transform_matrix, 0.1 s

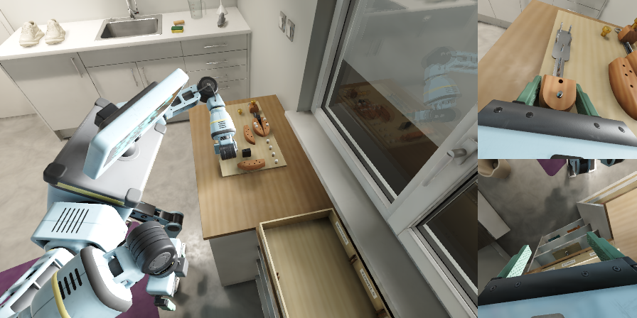R 362 -353 295, 0 0 -100, 0 100 0, 110. L 400 402 28, -20 81 -56, 97 25 1, 62. Base. Camera 544 -526 945, -5 67 -74, 100 4 -2
right matrix: -1.000 0.001 0.003 0.362 0.001 1.000 -0.001 -0.353 -0.003 -0.001 -1.000 0.295; gripper: 0.110
left matrix: -0.143 0.969 -0.202 0.400 0.539 0.247 0.805 0.402 0.830 0.006 -0.558 0.028; gripper: 0.062
base: 0.000 0.000 0.000

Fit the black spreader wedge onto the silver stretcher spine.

left matrix: -0.141 0.970 -0.199 0.399 0.539 0.244 0.806 0.402 0.830 0.006 -0.557 0.029; gripper: 0.069
